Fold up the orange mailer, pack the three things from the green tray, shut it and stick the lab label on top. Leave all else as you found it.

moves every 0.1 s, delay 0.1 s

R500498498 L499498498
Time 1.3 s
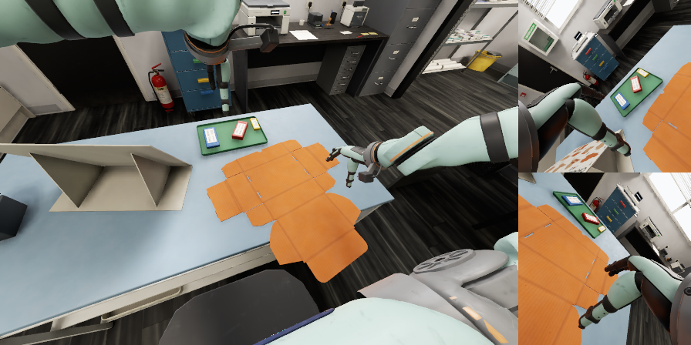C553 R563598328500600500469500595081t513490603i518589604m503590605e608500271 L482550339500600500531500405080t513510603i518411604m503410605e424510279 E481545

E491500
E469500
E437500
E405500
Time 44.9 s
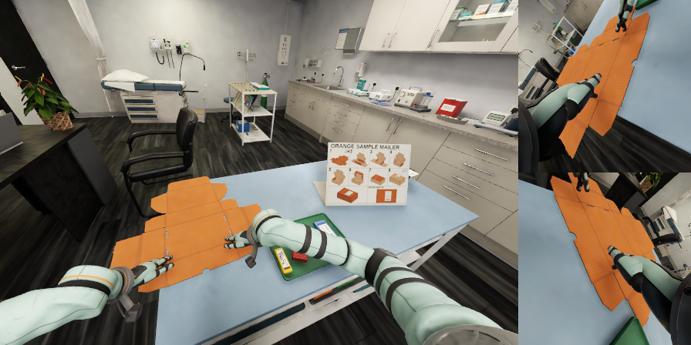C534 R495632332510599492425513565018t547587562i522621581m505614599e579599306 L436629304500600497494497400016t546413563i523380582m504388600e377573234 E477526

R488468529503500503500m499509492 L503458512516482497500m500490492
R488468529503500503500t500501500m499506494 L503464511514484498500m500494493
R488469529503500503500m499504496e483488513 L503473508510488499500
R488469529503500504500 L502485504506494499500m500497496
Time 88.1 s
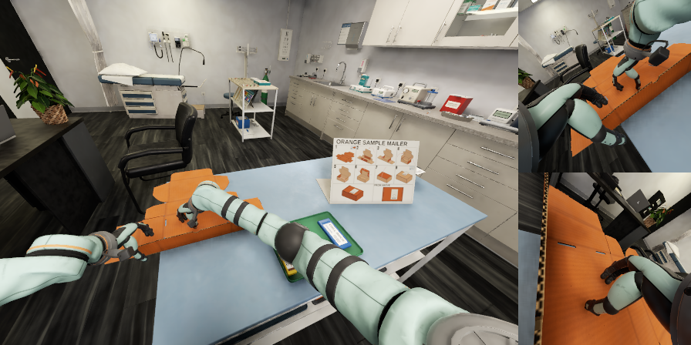C535 R443636356500600500410500544045t515510604i518568605m503567605e527591310 L427616315529594517530507405053t513495604i517431605m503426605e374562231 E477526

Rt491498500i500500501m501503501 L486518480500495498500t500494500i500505500m500510500
Rt490498500 L491523495t500496500m500505500
Rt490499500 L495525505499499500500t500497500m500503500
L497523507t500498500
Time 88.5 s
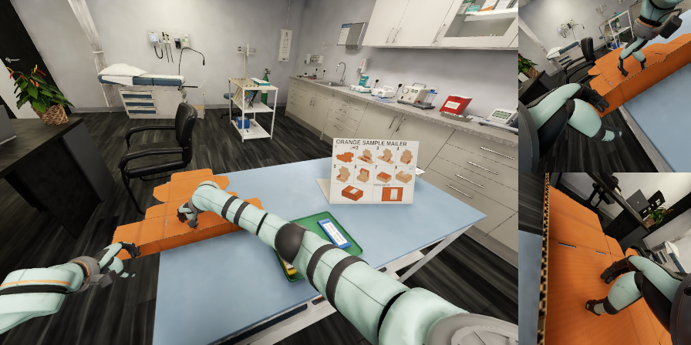C535 R443636356499600500410499544045t514510604i517568605m504567605e527591311 L423625311530594518535507407039t513488605i517436605m503435605e373567226 E477526

Ri501499500m500502501 L496516509t501491499i500506499m500504499e502506505
Rt490499499 L495506513t500499500i500501500m500501500
Rt489499499 L495500517t500499500i500499500
Rt489500499 L496498520m500498500
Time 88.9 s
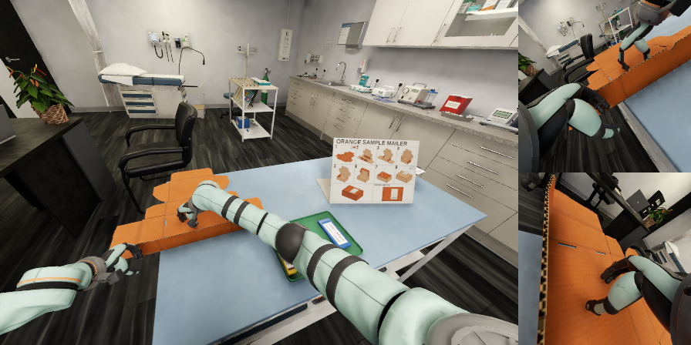C535 R443636356499600500410499544045t514510604i517568605m504567605e527591311 L421629315530594518535506407033t513484604i517438605m504438605e374568229 E477526

Ri502499500 L497497521t500501500m500498500
Rm499503501 L500497522
Rt488501500 L505499521
L510499519
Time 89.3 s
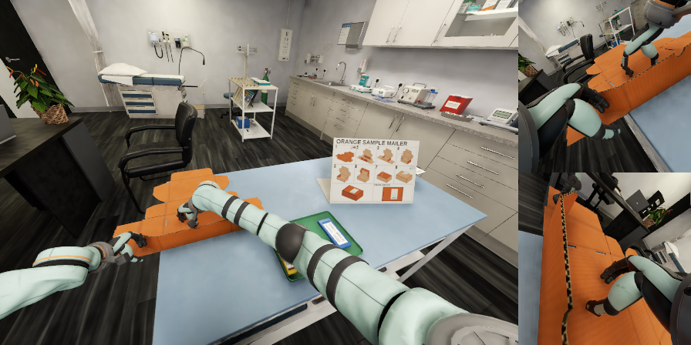C535 R443636356499600500410499544045t514510604i518568605m503567605e528592311 L421628324530594518535506407035t513485604i517437605m503436605e377569235 E477526

Rt488502500 L514499516i501499500
R505519502m500503502 L517500513
L520500510
Rt489502499i500500501 L521501508
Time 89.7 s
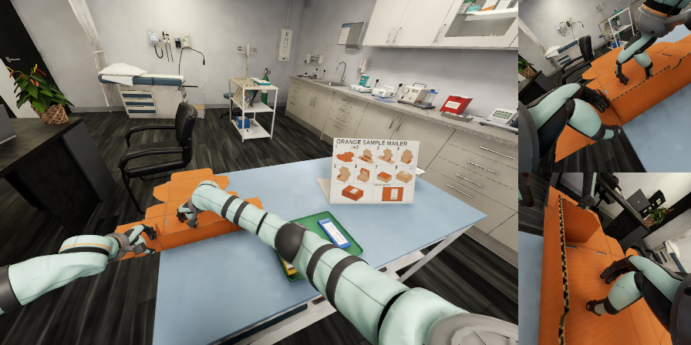C535 R443636356500600500410500544044t513510605i518567605m503567605e527591311 L428627329530594518536507407036t513485604i517436605m503436605e381571241 E477526

Rt489503499 L521501507i501500501
L521501506m500501500e508503512
Rm501504501 L518501506
Rt488503499 L513501507
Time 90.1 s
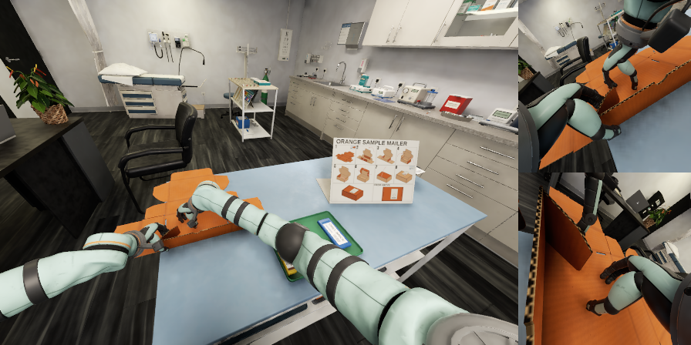C535 R443636356499600500410499544044t513510605i518567606m503567605e527592311 L436627331530594518536507407036t513485604i518435606m503436605e384573246 E477526

L508501507
Ri499500500 Li500502499
hold
Rt488503499 L500501502t500498500i500502499m500502500
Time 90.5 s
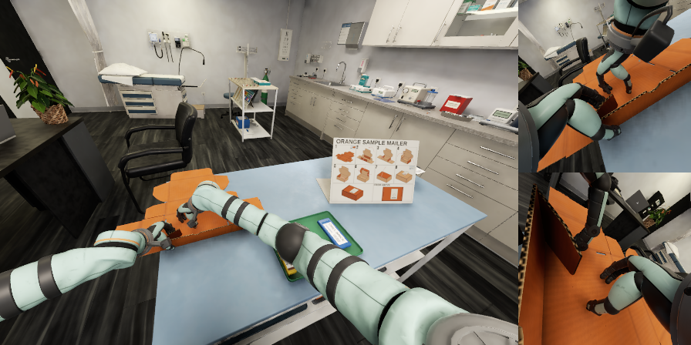C535 R443636356499600500410499544045t513511605i518567606m503568605e527592311 L439627332530594518535507407035t513485604i518437605m504437605e385574248 E477526

Rm501503501 Lt500495500i499500500m500505500
Ri499500500
Lt500496500m500505500
Rt489504499i499500499 Lt500496500m500505500
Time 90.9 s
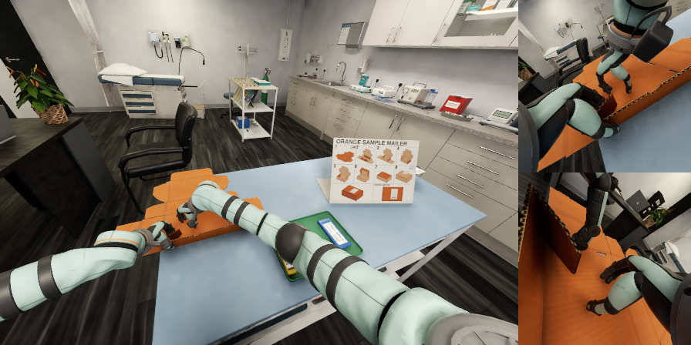C535 R443636356499600500410499544045t513511605i518567606m503568605e527592311 L439627332530594518535507407029t513480604i517436605m504442605e385574248 E477526

Lt500496500m500505500
Lt500496500m500499500
Lt500499500i500501500m500501500
Ri501500501 Lt500493498i500505499m500503499
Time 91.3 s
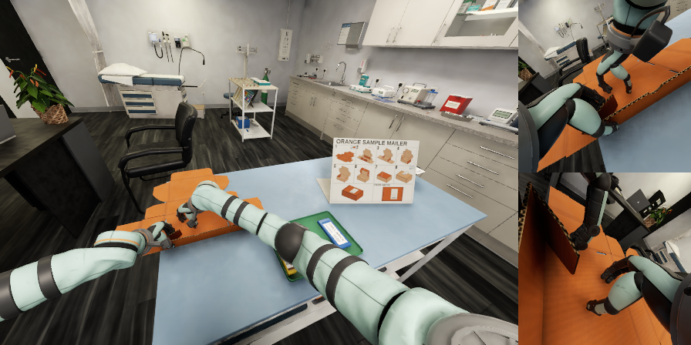C535 R443636356500600500410500544045t513511604i517567605m504568605e527591311 L439628332530594518535507407025t513478605i517436605m503443605e385574248 E477526

Rm501502502 Lt500491498i500507499m500505499
hold
Lt501491497i500506499m500505498
Lt501491497i500506499m500505498
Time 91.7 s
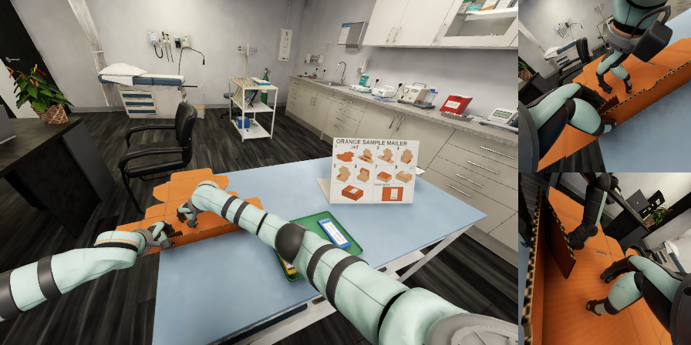C535 R443636356499600500410499544044t513511604i517567605m504568605e527592311 L439628332530594518535507407014t513472603i517443604m503447605e385574248 E477526

Lt501491497m500505498
Ri501501500 Lt500492498i500505499m500505499
Rm500502502 Lt500496499
Rt488505498m500501501 Lt499500500i500501500
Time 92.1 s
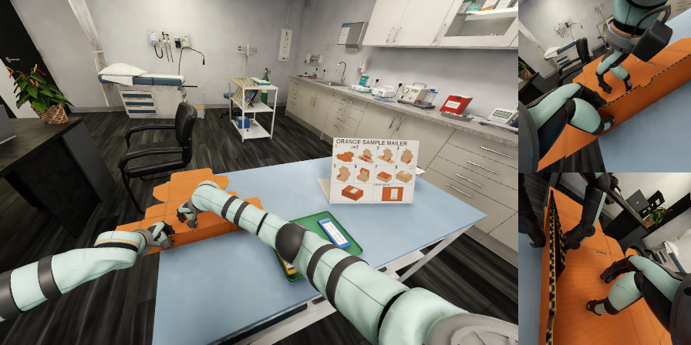C535 R443636356499600500410499544044t513511604i518567605m504568605e527592311 L439628332530594518535507407005t514467602i517448604m503450604e385574248 E477526

L499501503t500497500i500501500m500504499
Ri500501500 L499502504t500494498i500503499m500505498
L499502504t500498500i500500501m500502500
Ri500501500m500501502 Lt500496499i500501500m500503499
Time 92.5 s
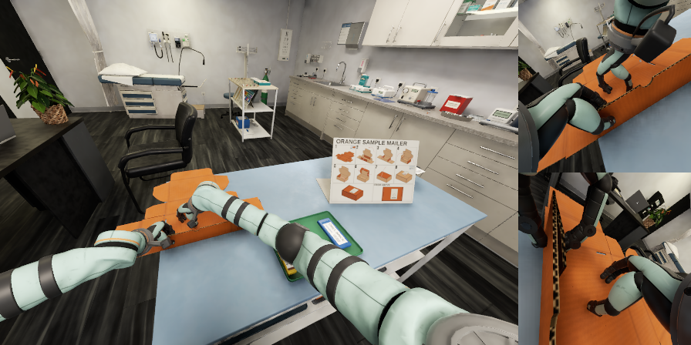C535 R443636356499600500410499544044t512511604i518567605m504568605e527592311 L438628332530594518535507407005t513468603i517449604m503451604e385574248 E477526

Rt489505499 Lt500494499i500502500m501504499
Rm499501502 Lt500492498i500504499
hold
Rt491506499 Lt500498499i500501500m500501500
Rt491506500 Lt500501500i500499500m499500500
Rt492506500 Lt500502500i500498500m499499500
Rm500500502 Lt500502500i500497500m499498500
Lt500503500i500497500m500497500
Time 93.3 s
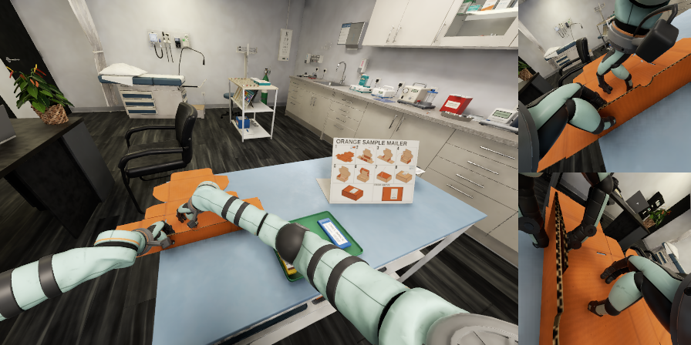C535 R443636356499600501410499544044t511511604i518568605m503568605e527592311 L438628332530594518535507407007t514469603i517448604m503450605e385574248 E477526

Rt493506499 Lt500507500i500494500m500493500
Lt499513501i500489501m500487500
Rt494506500i500499500 Lt499513501i500488501m500490500
Lt499508501i500489501
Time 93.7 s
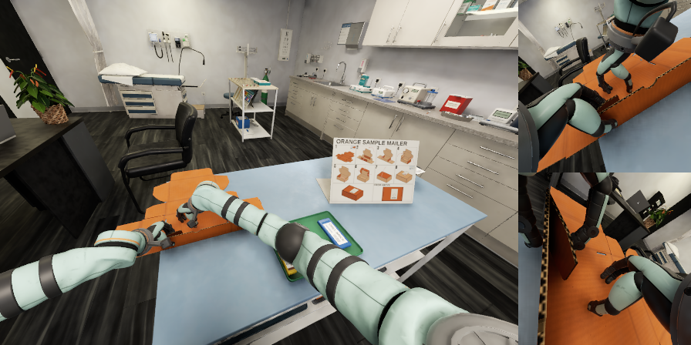C535 R443636356499600501410499544044t511511604i518568605m503568605e527592311 L438628332530594518535507407025t513478604i517439605m503441605e385574248 E477526

Rt495506500 Li501492500
hold
Rt495506500 L500500503
Rt496506500m500500501 L500494503i500501500
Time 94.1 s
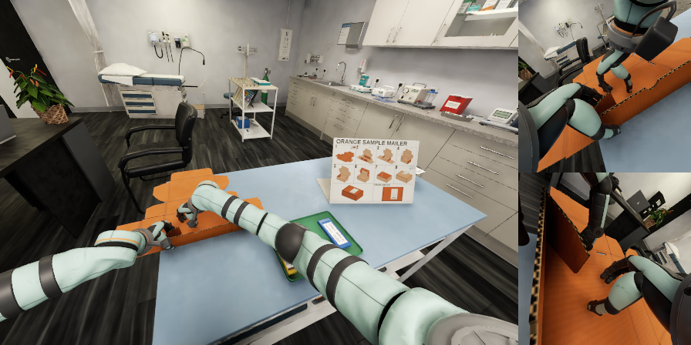C535 R443636356499600500410499544044t511511605i518567605m504568605e527591311 L438628332530594518535507407038t512484605i518429605m503437605e386574248 E477526

L500486503i500503501
Rt496505500 L500480503i500505501
R505518502t497503500i500502500m500502501 L500477503i500504500
R505511502t497501500i500504500m499505501 L501479503i500501500
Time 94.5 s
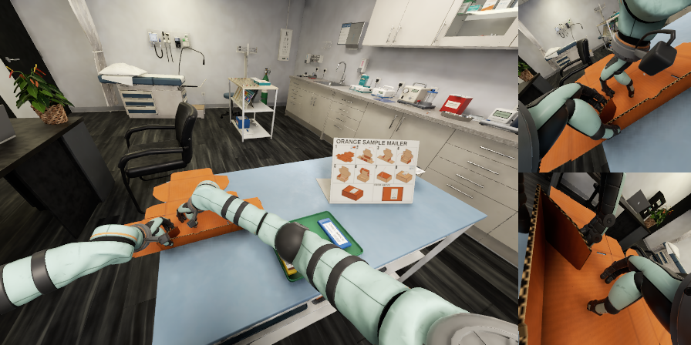C535 R443636356500600500410500544044t512511605i518567605m504568605e527591311 L438621332530594518535507407037t512484605i518432606m503437605e384569248 E477526

R505500502t497500500i500505500 L500482504500501500500t500504500i500501500m500496501
R505482503t497499500i500505500m499505501 L501487508499505503500t500505500i500499500m500495501
R506464501499501501500t500504500i500498500m499499500 L503491512498510507500
R515459501498506502500t503504500i500495500m500495499 L505492517497515511500
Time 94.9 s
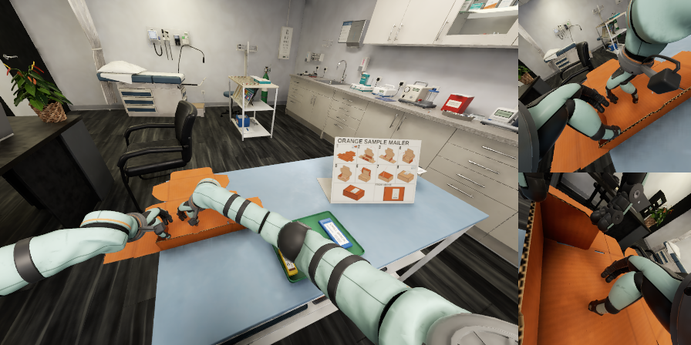C536 R445631354500600500410500544048t509512605i518572605m503573606e531589310 L439614333528595515530507405041t512487605i518433606m503434606e386563248 E477526

R525464504496511503500t503503500 L506492523496520514500
R532469508493514504500i500495500m500495500 L505492528495522515500
R536472509492515505500t501503500i500498500m500499500 L505494530495522515500
R537477506493516505500t501512498i500493499m500497499 L509502530497521512500
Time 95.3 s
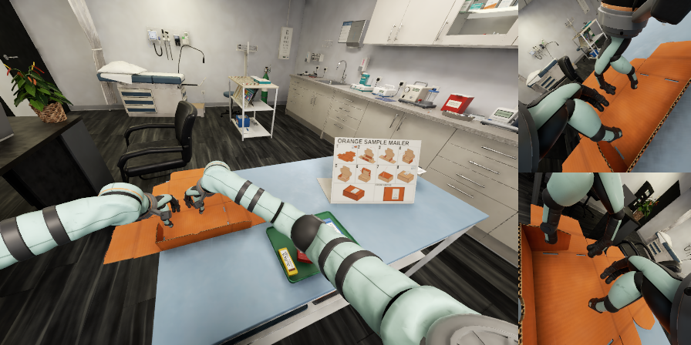C536 R455616358494600493419499559039t512515605i518566605m503567605e543589315 L440611344510599503499503400044t512489605i518432606m503432606e395557260 E477526

R537481500494516505500t501501500i500499500m500499500 L512511531499519508500
R537489488495515506500t500497500i500499500m500497500 L515521531500516504500
R537498477497515507500 L518529531501513501500
R537502472498516507500 L516533524501510500500
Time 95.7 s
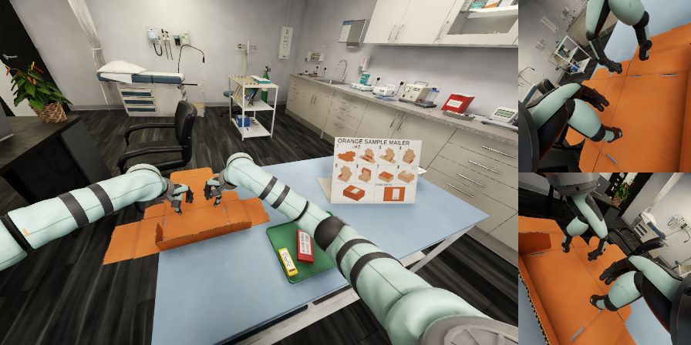C536 R471609355482598489435497576034t513518604i518564605m503564605e560594312 L445618359500600499472499404044t512489605i518432606m503432606e412564271 E477526

R536503471498515506500 L511534516501507500500
R529503475498512505500 L505533507
R521502481498509504500 L501530500
R511501489499505502500 L499523497
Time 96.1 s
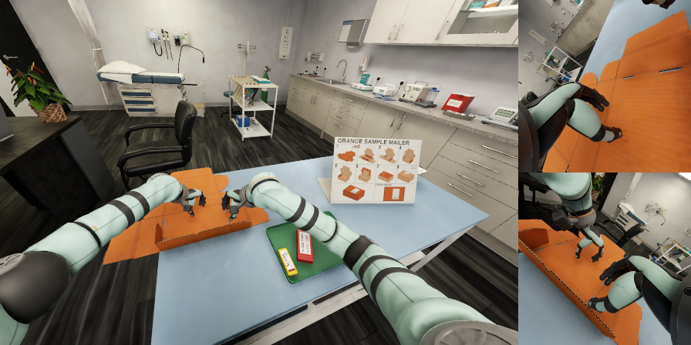C536 R485610344471595492453493588035t512515605i518564605m503563605e574601304 L449632365501600499463499407044t512489605i518432606m503432606e426573274 E477526

R503501495 L499515497
L499512496500500501500m500499500
L499515496
hold
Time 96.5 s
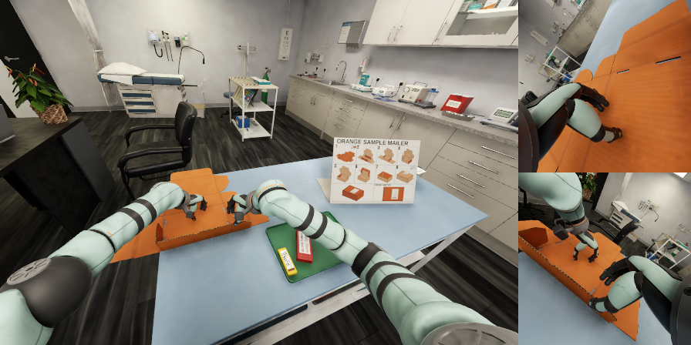C535 R486611343469595493455493589035t512515605i518564605m503563605e575602305 L449636367500600500463500407043t512488604i518432605m503433605e430575276 E477526

hold
L498515497t501501500
Lm501499501
Lt502500500
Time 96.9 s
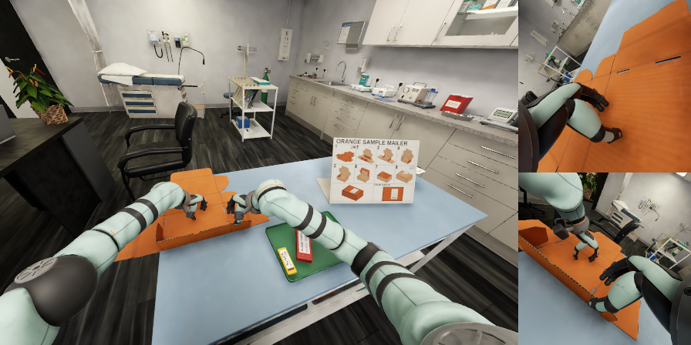C535 R486611344470595492455493589035t512515605i518564605m503563605e574602306 L449636367501600500463500407043t512489604i518433605m503433605e431575277 E477526

Lm501498501
hold
R498500502 Lt501499501i499499500
R498500503 Lm500497501
R498500503
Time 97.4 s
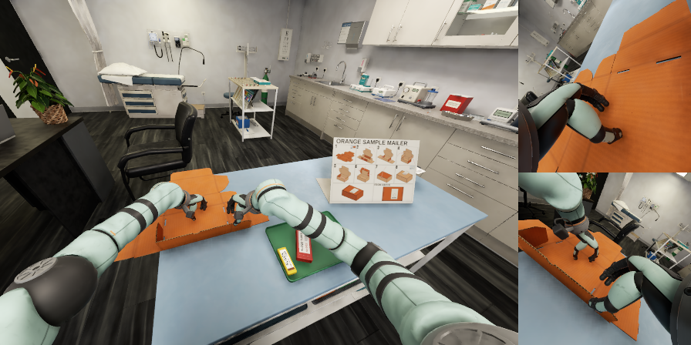C535 R486611344470595492455493589035t512515605i518564605m503563605e574602306 L449636367501600500463501407044t512489604i518433605m504433605e431575277 E477526

hold
Lt502500501i499500501
Lm501497502
R501500500
R511505494499503500500
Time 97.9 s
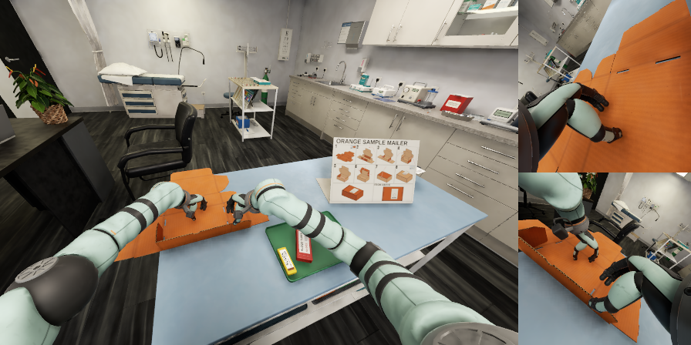C535 R486611344470595492455493589035t512515605i518564605m503563605e574602306 L449636367500600500463500407043t512489604i518433605m503433605e431575277 E477526

R523511487499505501500
R531516483499506502500 Li499499500
R531519484499506502500 Lm500496501
R519524494499504501500
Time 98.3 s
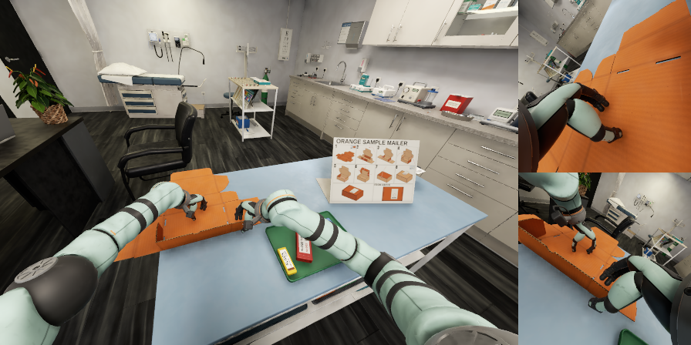C535 R496617338467594494462493592035t512515605i518564605m503563605e586606296 L449636367500600500463500407043t512489605i518433605m504433605e431575277 E477526

R506528505499502500500
R500526509
R498521510 Lt503500501
R496510512
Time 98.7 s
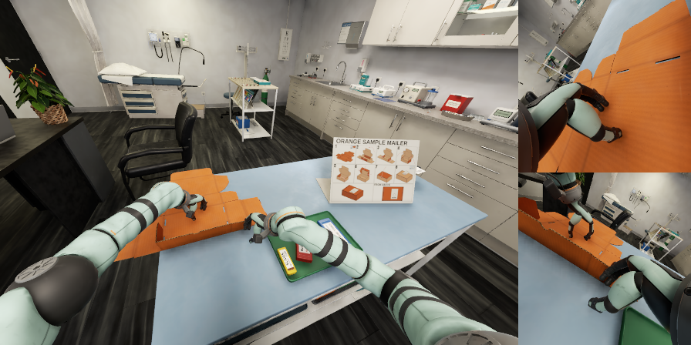C535 R500628339466594494465493593035t512515605i518564605m503563605e588609291 L449636367500600500463500407043t512489605i518432605m503433605e431575277 E477526

R494501514
R492497517m500501500 Lt503501500
R490495518
R487495516m501501500
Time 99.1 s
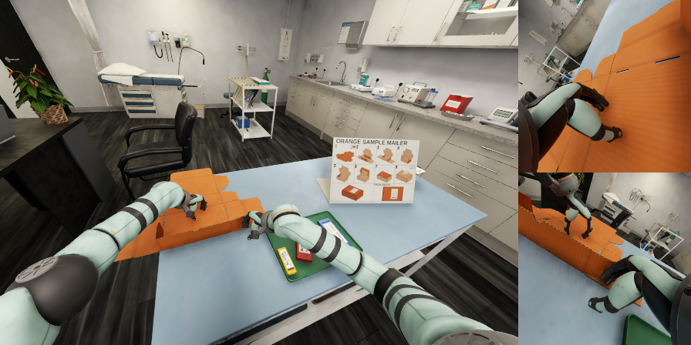C535 R497629346466594494465493593035t512515605i518564605m503563605e584608295 L448636367500600500463500407043t512488605i518432605m503433605e431575277 E477526

R483496513 Lm501496502
R481497508m501501500
R480498504 Lt504501501
R479499499 Lm501495502
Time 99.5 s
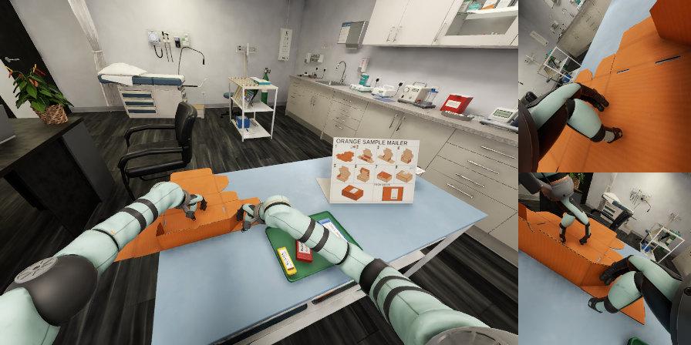C535 R490627350466594494465494594035t512515605i517563605m504564605e576608299 L448636367500600500463500407043t512489604i518433605m503433605e430575277 E477526

R478499495m499500500
R480500493
R480500491
R480501490
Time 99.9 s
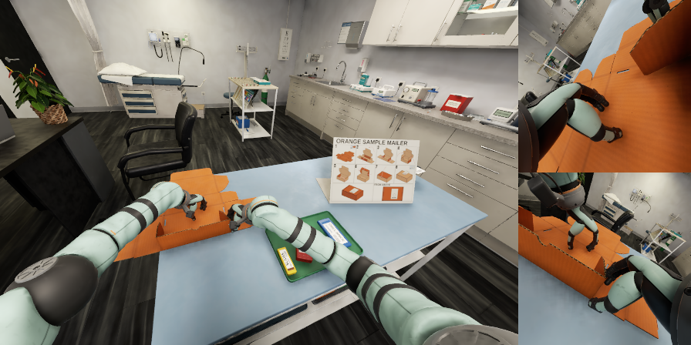C535 R482627348466594494465493594036t512515605i517564605m503564605e569610300 L448636367500600500463500407043t513489605i518433605m504433605e431575277 E477526

R482501491 Lm500494501
R485501494i501500501 Lm500494502
R489502497
R495502500 Lt503501500
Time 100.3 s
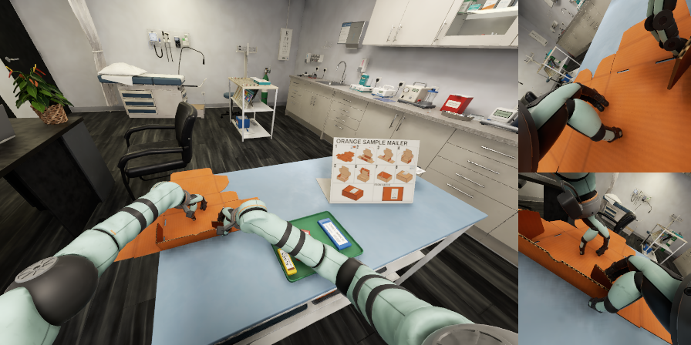C535 R475627344466594494465493594036t512515605i518565606m503564605e564611299 L449636367500600500463500407043t513489605i518432605m504433605e431575277 E477526

R498501501i500499500
hold
Rt500503500i500497499m500497500 Lm500494502
Rt500505500m500495500
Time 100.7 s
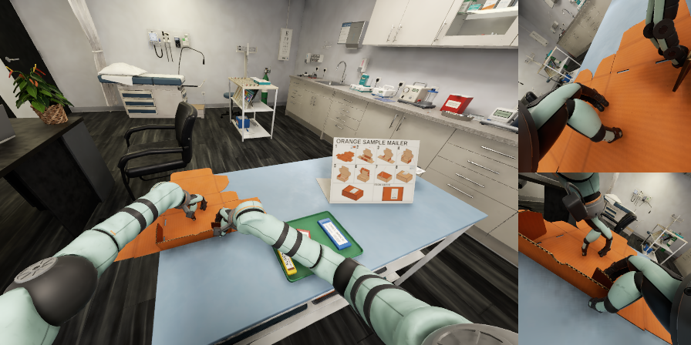C535 R474628344466594494465493593036t512516605i518564606m503563605e563611300 L449636367500600500463500407043t513489604i518432605m504433605e431575277 E477526

hold
Rt500505500i500499500m500495500 Lm500493502
Rt500504500m500495500
Rt500504500m500495500
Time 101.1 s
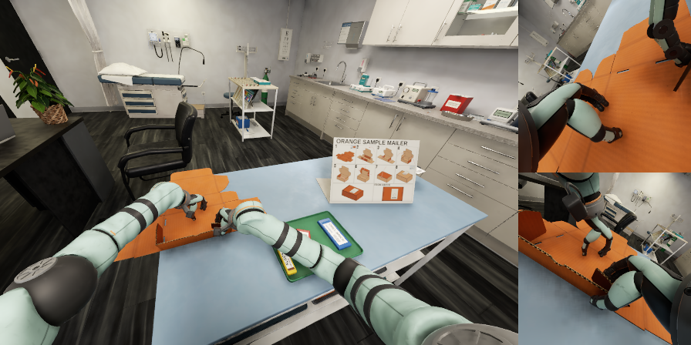C535 R474628344466594494465493593026t513521605i518563605m503557605e563611300 L449636367500600500463500407044t513489604i518432605m504433605e431575277 E477526

Rt500504500m500495500 Lm499493502
Rt500504500m500501500
Rt500500499m500499500
Rt501506498i499495499m500497499
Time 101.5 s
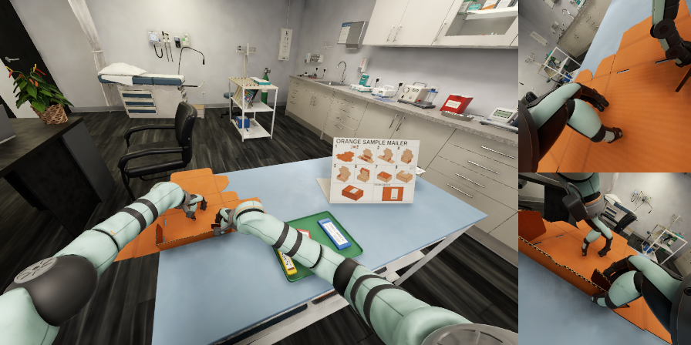C535 R474628344466594494465493593023t513524605i518562605m503556606e563611300 L449636367500600500463500407043t512489604i518432605m503433605e431575277 E477526

Rt501509497i499493499m501494498 Lt504501501
Lm500492502
Ri500496499
Rt500505499i500497499m500497499
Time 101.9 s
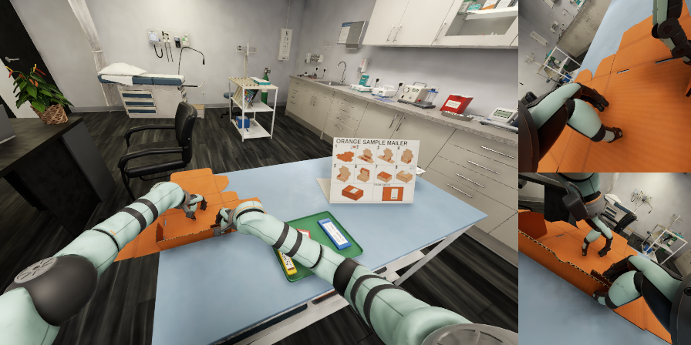C535 R474628344466594494465493593012t513529603i517556604m504552604e563611299 L449636367500600500463500407043t513489605i518432605m504433605e431575277 E477526

Rm500497499
Rt500504499i500498500m500497499 Lm499492502
Rt500504499i500498500m500497499
Rt500504499m500497499 Lt504502500
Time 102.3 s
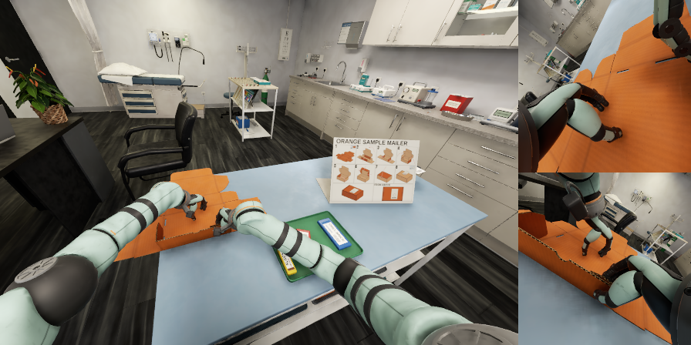C535 R474628344466594494465493593009t513531603i517553604m504551604e563611300 L449636367500600500463500407043t513489605i517432605m503433605e431575277 E477526

Rt500504499i500498500m500497499
Ri500499500
Rm500497500
Ri500499500
Rt500502500m500498500 Li500500501
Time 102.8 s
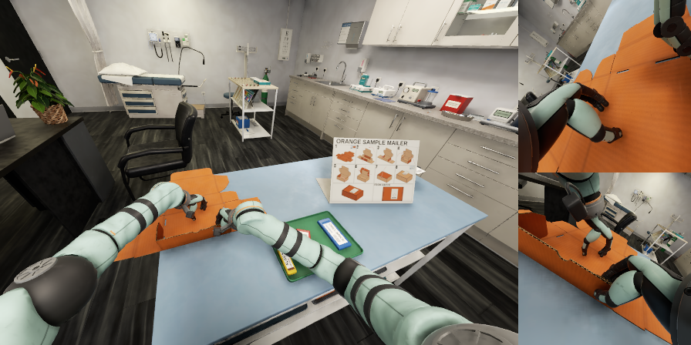C535 R474628344466594494465493593007t513532603i517552604m504550605e563611300 L449636367500600501463501407044t512489604i517432605m503433605e430575277 E477526

Rt500501500i500500499m500500499
Rt500499500i500501500m500501499
Rt500498499i500502500m500502499 Li500499500m500491502
Rt500497500i500503501m500503500
Rt500497500i500504500m500503500
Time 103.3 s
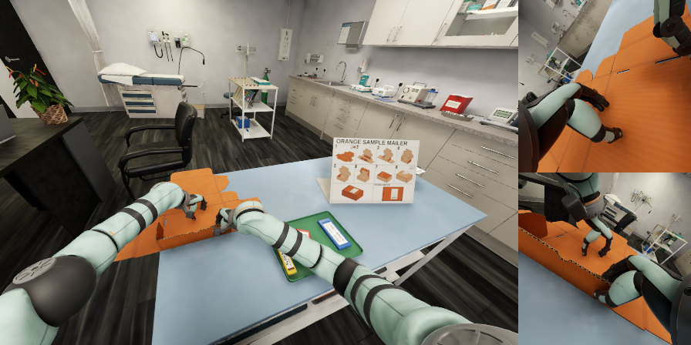C535 R474628344466594494465493593010t513530603i517553604m504552604e564611300 L449636368501600501463501407044t513489604i518433606m504432605e430575277 E477526

Rt500490501i500510501m500509501
Rt500490501i500512501 Lt504501501
Rt500490501i500512501m500507501
Ri500508500
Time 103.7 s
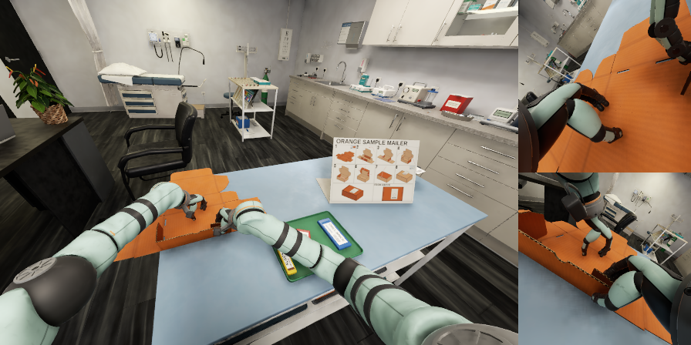C535 R474628344466594494465493593028t513521604i517564605m504560605e563611300 L449636368500600501463501407044t513489604i518433605m504432605e430575277 E477526

Ri500502500m500502500
Ri500497500 Lm499492502
R500497501t500499500i500494500m500501500
R500490500i500494500 Lt503502501
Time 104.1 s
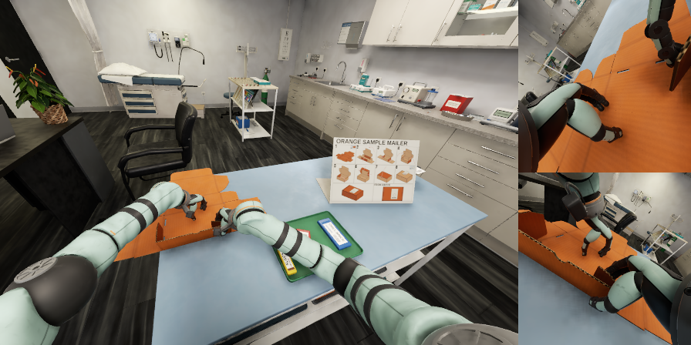C535 R474628344466594494465493593035t513517604i517568605m504562605e564611300 L449636367500600500463500407044t513489605i518432605m504432605e431575277 E477526

R500483500i500495500
R500478500 Li499499500
R500478500i501497500 L499511497t503506500i499495500m499488501
R500480499 L499500497t504507500
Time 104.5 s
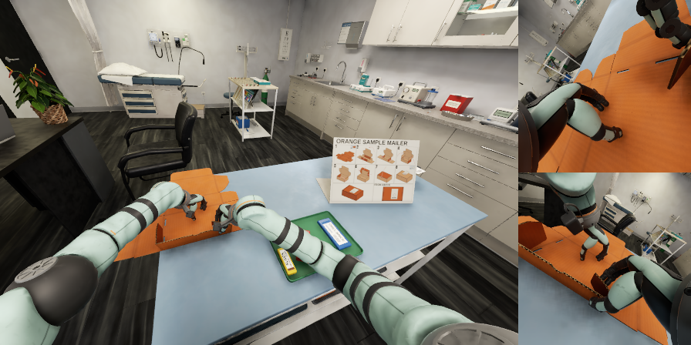C535 R475620343466594494465493593033t513517604i517562605m504563605e562609302 L449636367500600500463500407044t513488605i518432605m503432605e430575277 E477526

R500484498501497499500i500499500 L498486496t501498500i500504500m500502501
R500490495505492498500t501507499i500496499m500497499 L497472493500497498500t498494500m500507500e470483495
R500497492508488497500t501508499i499495499 L494464485500494497500t497489500i501510500
R500503492508487497500t500499500i499500500m500500501 L490467474499491495500t498496500i500505500m500506499
